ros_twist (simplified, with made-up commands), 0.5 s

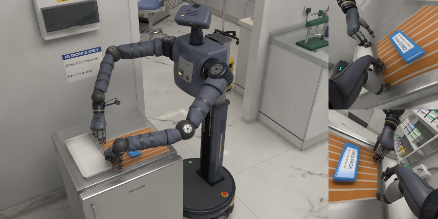R 615 -63 54, 1 3 -100, 51 86 3, 43, tips 15 18 124, 24 76 125, 6 75 125, -10 40 66, -21 39 59. L 628 114 15, 0 -1 -100, -1 100 -1, 44, tips 15 -17 124, 24 -76 125, 6 -77 125, -10 -40 66, -21 -39 60. Base. Camera 1098 1313 1174, -45 -70 -55, -83 55 -3

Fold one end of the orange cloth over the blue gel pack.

right_twist: {linear: {x: -0.001, y: 0.001, z: -0.010}, angular: {x: -0.02, y: 0.00, z: 0.15}}
right_gripper: {position: 0.045}
right_thumb: {thumb_x: 0.000, thumb_y: -0.004, thumb_z: 0.000}
right_index: {index_x: 0.000, index_y: 0.000, index_z: 0.000}
right_middle: {middle_x: 0.000, middle_y: 0.003, middle_z: 0.000}
right_ring: {ring_x: 0.000, ring_y: 0.000, ring_z: 0.000}
right_little: {little_x: 0.000, little_y: 0.000, little_z: 0.000}
left_twist: {linear: {x: 0.000, y: 0.000, z: 0.000}, angular: {x: 0.00, y: 0.00, z: 0.00}}
left_gripper: {position: 0.045}
left_thumb: {thumb_x: 0.000, thumb_y: 0.000, thumb_z: 0.000}
left_index: {index_x: 0.000, index_y: 0.000, index_z: 0.000}
left_middle: {middle_x: 0.000, middle_y: 0.000, middle_z: 0.000}
left_ring: {ring_x: 0.000, ring_y: 0.000, ring_z: 0.000}
left_little: {little_x: 0.000, little_y: 0.000, little_z: 0.000}
cmd_vel: {linear: {x: 0.000, y: 0.000}, angular: {z: 0.000}}
